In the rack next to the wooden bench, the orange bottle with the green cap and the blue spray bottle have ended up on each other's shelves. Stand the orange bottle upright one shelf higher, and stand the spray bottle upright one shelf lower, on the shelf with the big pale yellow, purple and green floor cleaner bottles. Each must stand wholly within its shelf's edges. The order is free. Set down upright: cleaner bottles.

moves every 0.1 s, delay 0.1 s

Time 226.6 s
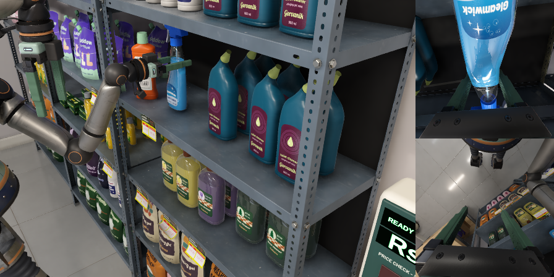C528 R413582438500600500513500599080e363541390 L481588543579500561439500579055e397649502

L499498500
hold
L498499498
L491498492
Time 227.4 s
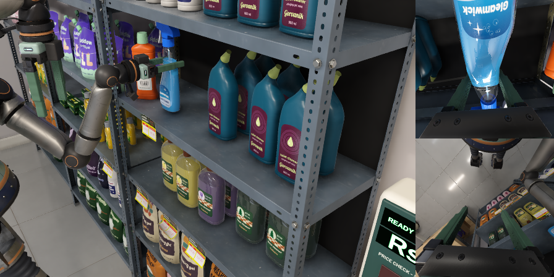C528 R414582438500600500513500599080e363541390 L474587536579500561439500579055e395651498

L458496465e488508480
L458499466500499500500e490508490
L459504468e491509499
L459514474500497500500e488514510
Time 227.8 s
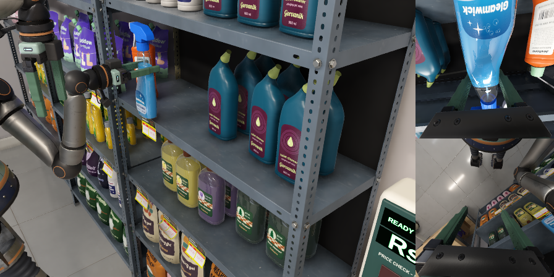C528 R413582438500600500513500599080e363541390 L456586522578500562438500578055e390655491

L462525481500495500500e482519517
L467537491500493500500e471526520
L474544501500492500500e462529520
L478549507500492500500e456528522
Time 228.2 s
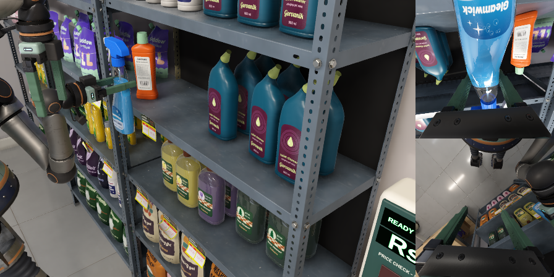C528 R413582438500600500513500599080e363541390 L440596513574500567433500574055e381663496

L481550511500492500500e454524524
L482549513500492501500e455518525
L483549514500492501500e456512525
L485548516500493500500e459508525
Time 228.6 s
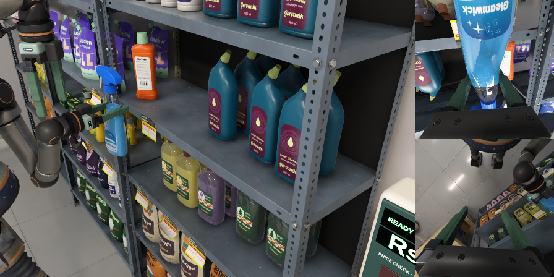C528 R414582438500600500513500599080e363541390 L431618518566500575425500566055e361674507

L486548518500493500500e461504525
L487547520500494501500e464500524
L488545521500495501500e467498522
L489547523500495500500e470496521
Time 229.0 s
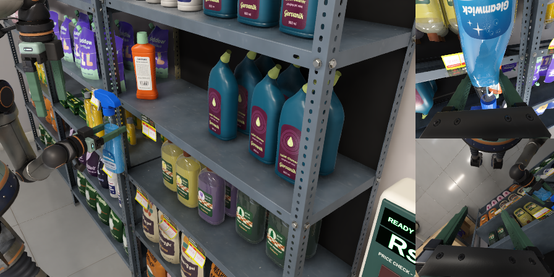C528 R414582438500600500513500599080e363541390 L425640525558499581419500558055e344676518

L491545524499495500500e475495518
L491545525499496501500e479494515
L491544524500496501500e482495513
L492537520500496500500e488496508
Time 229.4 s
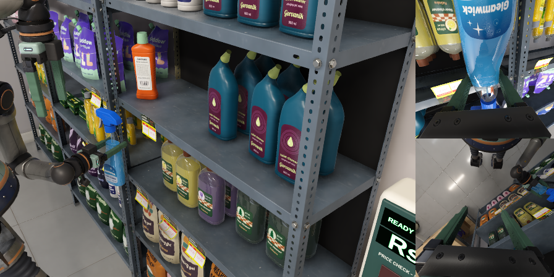C528 R414582438500600500513500599080e363541390 L421660536553500585415500553055e332674527

L494527515500497500500e493497504
L496515508e496499502
L498505503e499500501
hold
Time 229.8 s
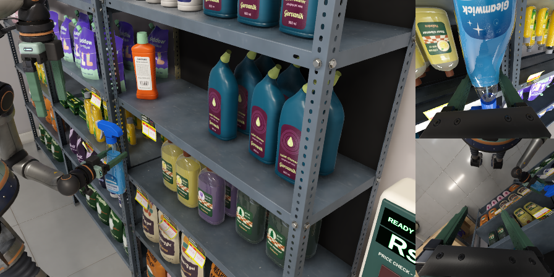C528 R414582438500600500513500599080e363541390 L418673542550499587413500550055e328672529

hold
hold
hold
L500498499
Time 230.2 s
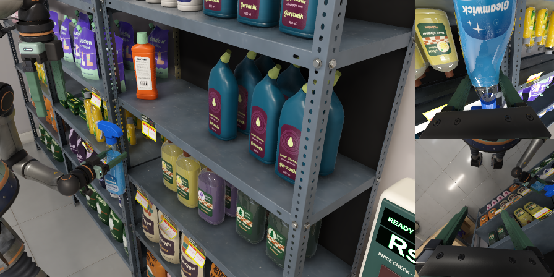C528 R413582438500600500513500599080e363541390 L418674542550500587413500550055e328672529

hold
hold
hold
L507499508
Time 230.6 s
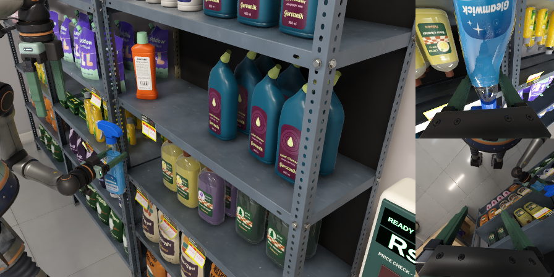C528 R413582438500600500513500599080e363541390 L418673542550500587413500550055e328672529

L514498516500501500500
L520498524500503500500
L523499529500504500500
L525498531500504500500
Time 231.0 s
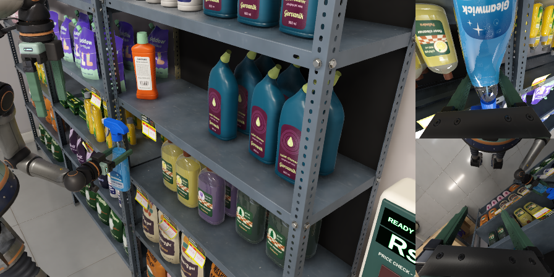C528 R414582438500600500513500599080e363541390 L424673549551500586414500551055e330671533

L526498531500503501500e513491520
L527498532500503501500
L526498532500504500500
L524499529500504500500
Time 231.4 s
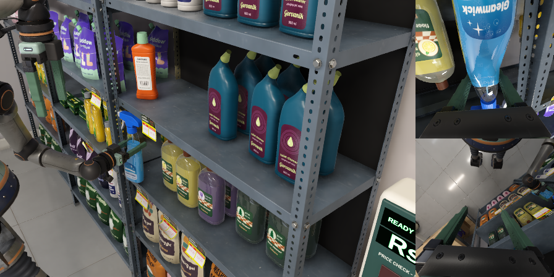C528 R414582438500600500513500599080e363541390 L435673563556500583417500556055e336668541

L521498526501503500500
L516499520
L511500515
L506502508
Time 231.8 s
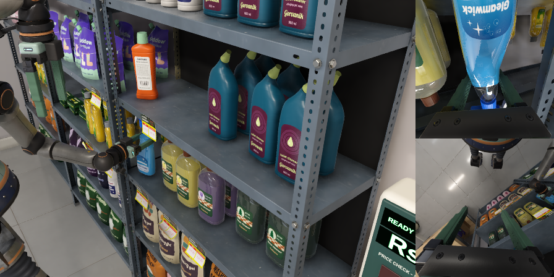C528 R414582438500600500513500599080e363541390 L444674574559499581419500559055e340665546

L502504502
L500506499
L499505499
L499502500
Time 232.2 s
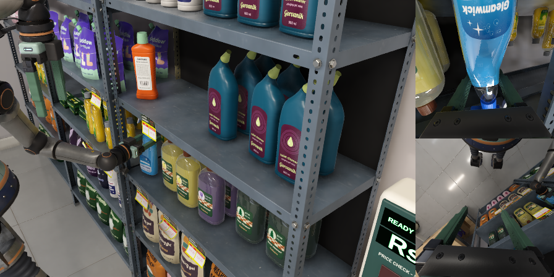C528 R414582438500600500513500599080e363541390 L446676576559500581419500559055e341665546

hold
hold
L500501500500500501512
hold
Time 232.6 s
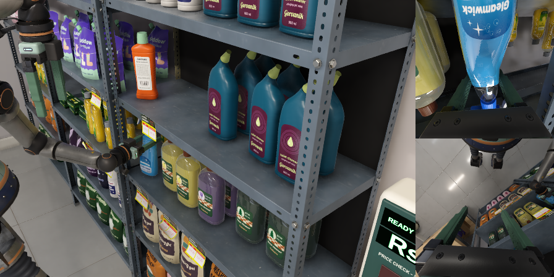C528 R413582438500600500513500599080e363541390 L445676576559500581419500559055e341665546

hold
L500500500
L500500500500500500509
hold
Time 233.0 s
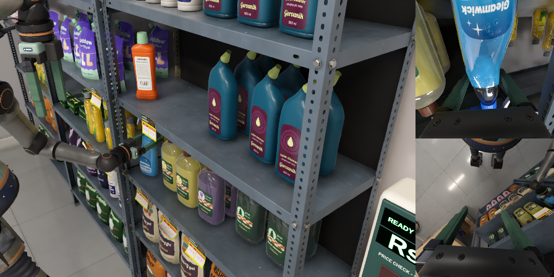C528 R413582438500600500513500599080e363541390 L446676576559500581419499559067e341665546

L499500499
L494500492e496500501
L488500483e491501499
L481500474
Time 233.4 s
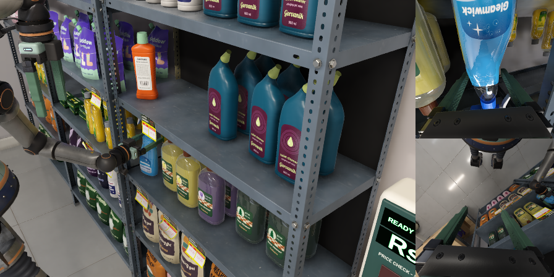C528 R413582438500600500513500599080e363541390 L444676575559500581419500559076e341665546

L476501467
L473501464
L472501463
L473500464500500500500
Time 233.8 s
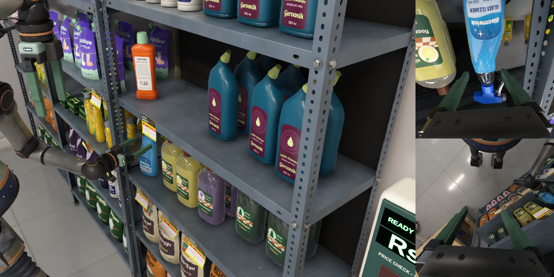C528 R413582438500600500513500599080e363541390 L435676561559500581419500559076e334667541

L475500467e486504488
L480500474e490503491
L486500481e493502492
L493501490
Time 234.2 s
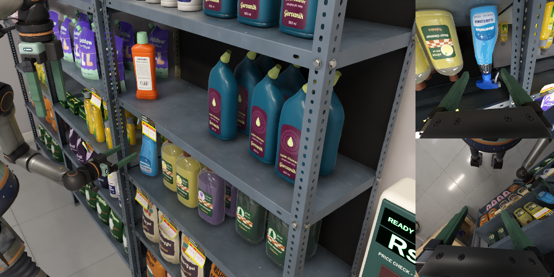C528 R413582438500600500513500599080e363541390 L424676547559500580420500559076e327669536

hold
L500500501
hold
hold
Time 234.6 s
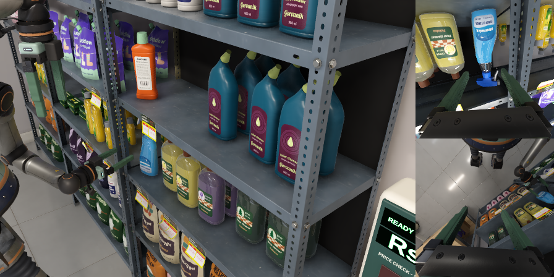C528 R413582438500600500513500599080e363541390 L422676544559500581419499559076e326670535

L500500500
hold
hold
hold
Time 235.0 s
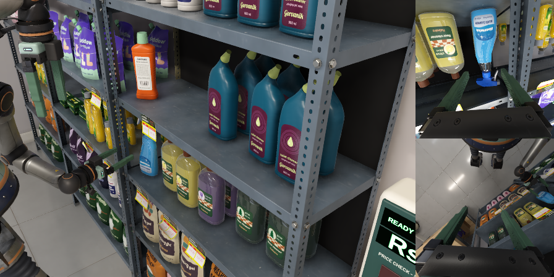C528 R413582438500600500513500599080e363541390 L422676545559500581419499559076e326670535

hold
hold
hold
hold
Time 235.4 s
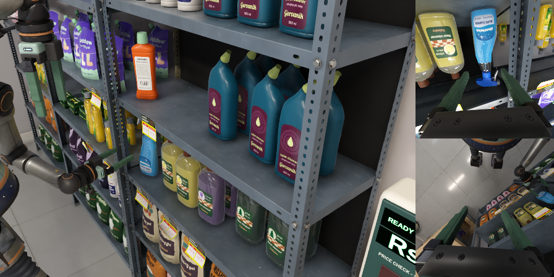C528 R413582438500600500513500599080e363541390 L422676545559500581419499559076e326670535

hold
hold
hold
hold
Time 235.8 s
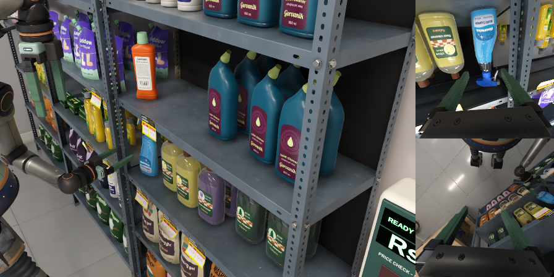C528 R413582438500600500513500599080e363541390 L422676545559500581419499559076e326670535

done
